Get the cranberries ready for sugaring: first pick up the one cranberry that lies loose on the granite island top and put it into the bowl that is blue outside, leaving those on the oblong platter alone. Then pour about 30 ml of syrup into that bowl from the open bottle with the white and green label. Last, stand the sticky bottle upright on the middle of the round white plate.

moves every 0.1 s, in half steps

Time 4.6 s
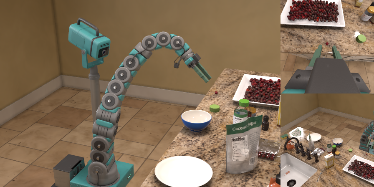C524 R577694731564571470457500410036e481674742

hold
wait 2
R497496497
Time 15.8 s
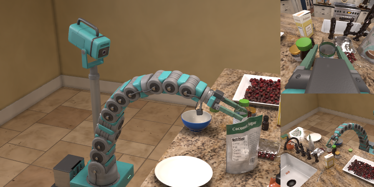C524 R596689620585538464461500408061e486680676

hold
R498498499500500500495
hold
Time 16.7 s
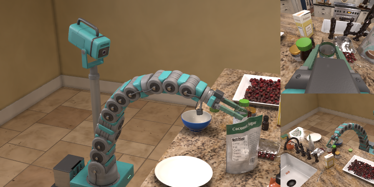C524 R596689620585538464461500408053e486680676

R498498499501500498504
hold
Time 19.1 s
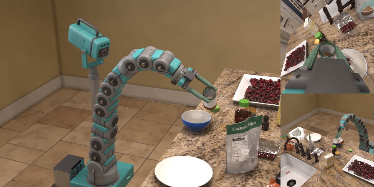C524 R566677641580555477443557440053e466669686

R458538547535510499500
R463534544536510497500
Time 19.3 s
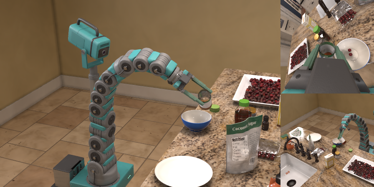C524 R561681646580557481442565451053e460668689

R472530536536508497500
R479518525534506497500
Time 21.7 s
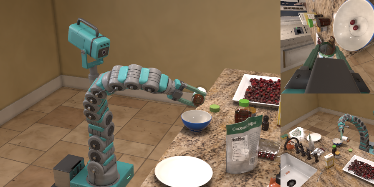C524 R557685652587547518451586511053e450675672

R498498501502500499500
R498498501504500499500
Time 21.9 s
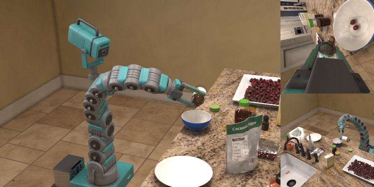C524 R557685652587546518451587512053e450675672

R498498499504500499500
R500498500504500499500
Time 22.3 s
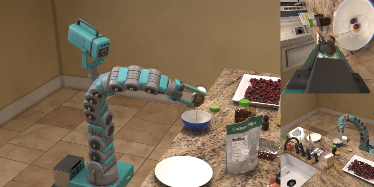C524 R557685652587545520452586514053e450675671

R498498499504500499500
hold
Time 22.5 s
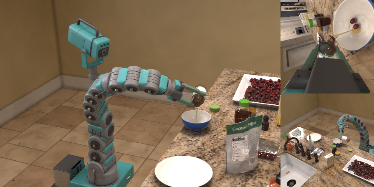C524 R557685652587545520452586516053e450676671

R498498499502500499500
R498498499502500499500
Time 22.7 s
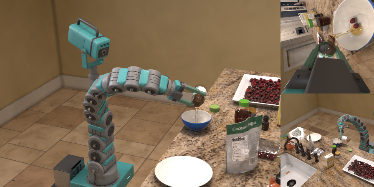C524 R557685652587544521452586516053e449676670

hold
hold
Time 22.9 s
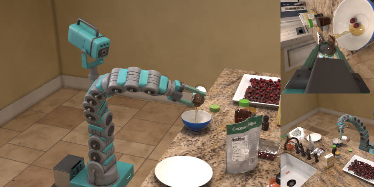C524 R557685652587544521452586517053e450676670

R498498501502500499500
hold
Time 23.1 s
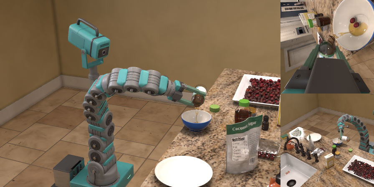C524 R557685652587544521453586517053e449676670

R499498502
hold
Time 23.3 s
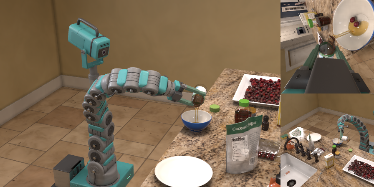C524 R557685652587544521453586518053e449676670

hold
hold
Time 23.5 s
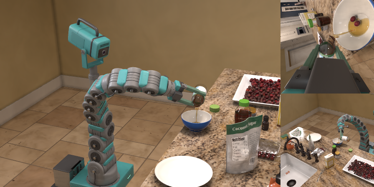C524 R557685652587544521453586518053e449676670

hold
hold
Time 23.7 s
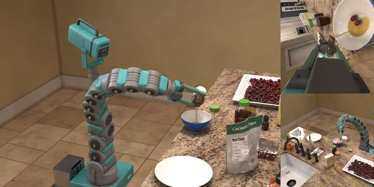C524 R557685652587544521453586518053e449676670

hold
hold
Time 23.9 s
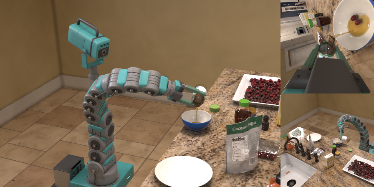C524 R557685652587544521453586518053e449676670

hold
hold
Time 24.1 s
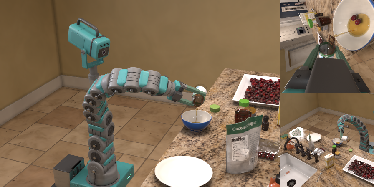C524 R557685652587544521453586518053e449676670

hold
hold
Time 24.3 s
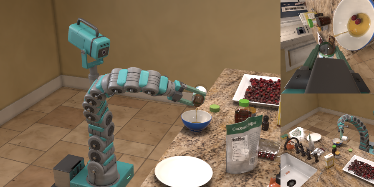C524 R557685652587544521453586518053e449676670

hold
hold
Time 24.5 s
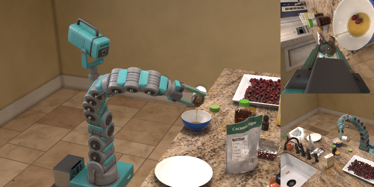C524 R557685652587544521453586518053e449676670

hold
R498498501496500501500
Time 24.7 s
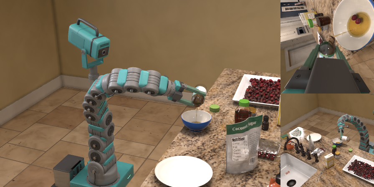C524 R557685652587544521453586518053e449676670

R498500501487500503500
R498500501478502504500
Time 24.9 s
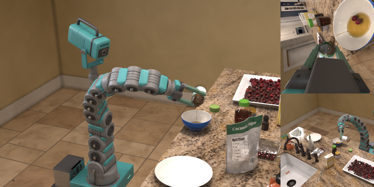C524 R557685652587545519452587514053e449675671

R499500502471502507500
R499500502467500508500
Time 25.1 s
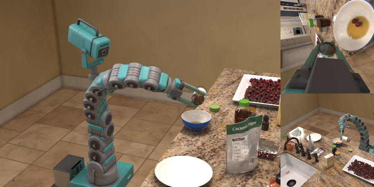C524 R557685653586549513450586505053e450673675

R499502502467500508500
R498502499467500508500
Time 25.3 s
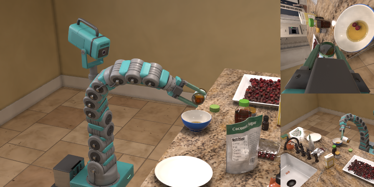C524 R557686653584553507447585493053e451671679

R499500498464500509500
R497498495464500509500
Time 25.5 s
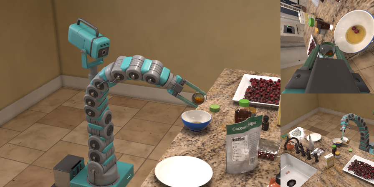C524 R557686653582557499444581482053e452670683

R492492490467500508500
R475472468469502506500
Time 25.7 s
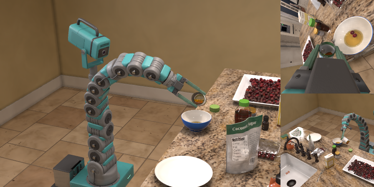C524 R556685652581559492442576471053e453669687

R458450449471502507500
R448438438475504508500
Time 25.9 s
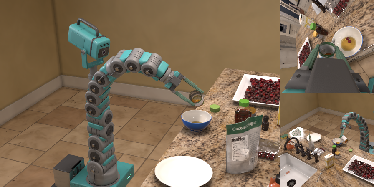C524 R552680646579559485440571463053e453667688

R447436434479504507500
R450442431480502505500
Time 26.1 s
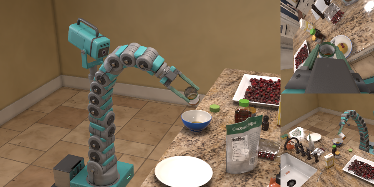C524 R546673639577560479437566458053e455666685

R456454424480504505500
R463464422479504507500
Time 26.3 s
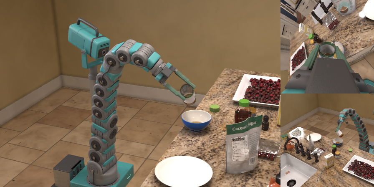C524 R542668631575560473435561454053e458667681

R469476421478504506500
R476484421478504504500e526520449
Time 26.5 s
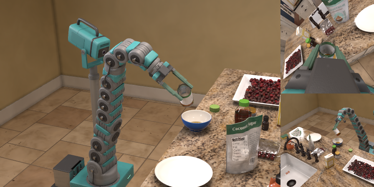C524 R538665622574559467433555450053e462669676

R479492430482502505500e518520447
R484498436484502506500e511518453
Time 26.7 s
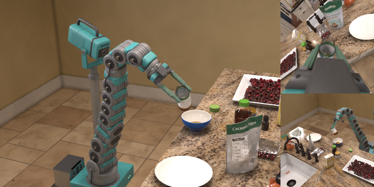C524 R536665614572559462431549447053e465671669

R488498443484502504500e505516460
R489502435482502504500e496516460
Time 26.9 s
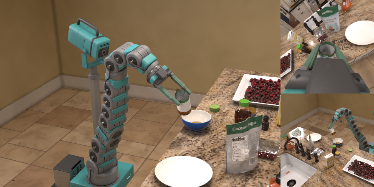C524 R535665608570558458430545444053e466673665

R489510412478502506500e492512467
R488510397473502507500e491506479
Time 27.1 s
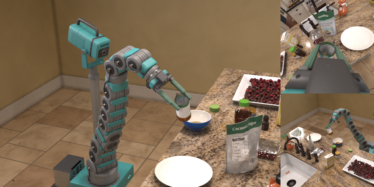C524 R534666598568556453428538441053e465675660

R489514394471504507500e493504486
R491516394471504507500e497506489
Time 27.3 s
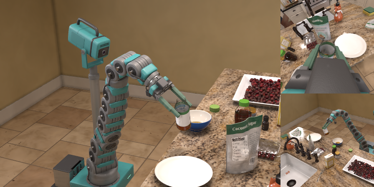C524 R533669586566553447427530439053e465676657

R493516397471504507500e500510484
R495520397471506509500e502514478
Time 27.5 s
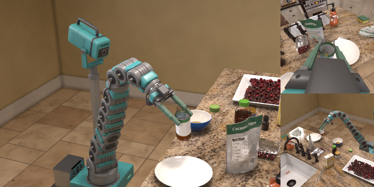C524 R533671574564549441425521437053e466678654

R493518397469506508500e505520472
R491522402473504507500
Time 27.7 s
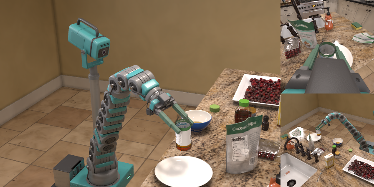C524 R532673562561544434423511437053e467681649

R496530416476502506500
R494532436481502503500
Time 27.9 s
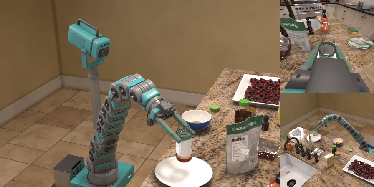C524 R532677552559540430423503436053e467684646

R496532470
R498522493
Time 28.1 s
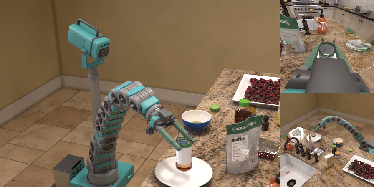C524 R531681547559537428423501437053e466684646

R499508504
hold
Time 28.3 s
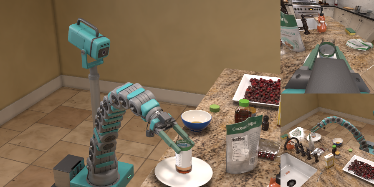C524 R531682548559537428422501437053e466683647

hold
hold
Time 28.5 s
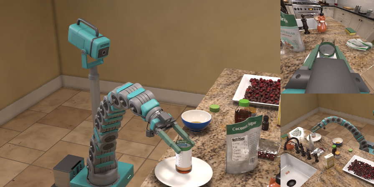C524 R531682548559537428422501437053e466683647

hold
hold
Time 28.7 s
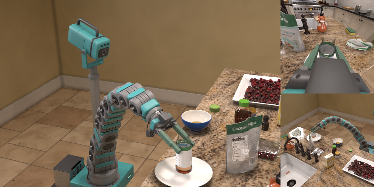C524 R531682548559537428422501437053e466683647

R501496504
hold
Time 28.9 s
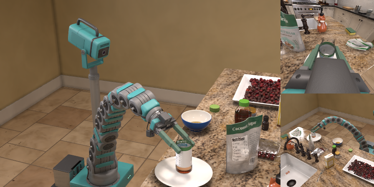C524 R532682548559537428422501437053e466683647

hold
hold
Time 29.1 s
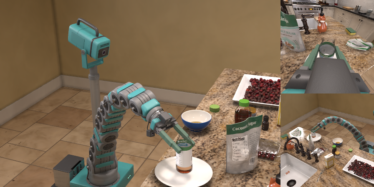C524 R532682548559537428422501437053e466683647

hold
R499504504
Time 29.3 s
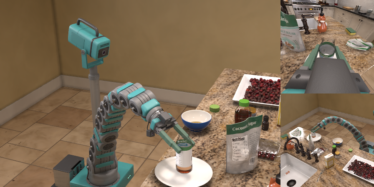C524 R532682548559537428423501437053e466683647

R499508504
R499510504
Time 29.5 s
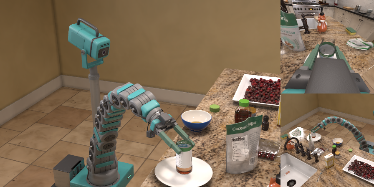C524 R532684548559537428422501437053e466683648

R499508502
R499508502
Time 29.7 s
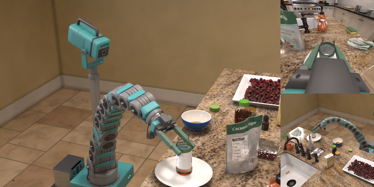C524 R532685548559537428423501437053e466683649

R498508501
R498508501499500502500
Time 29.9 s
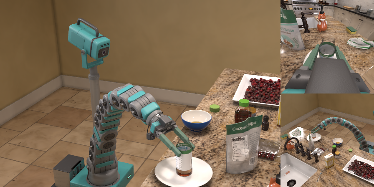C524 R532686548559537428423501437053e465683649

R499510502
R499510502
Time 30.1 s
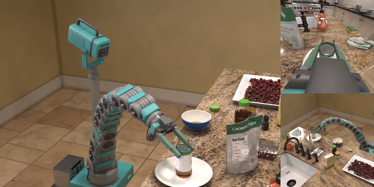C524 R532687548559537428422500437053e465683649

R499498502
R499498502
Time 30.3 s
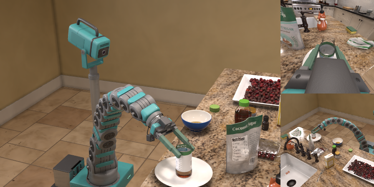C524 R532687548559537428422500437053e465683649

hold
hold
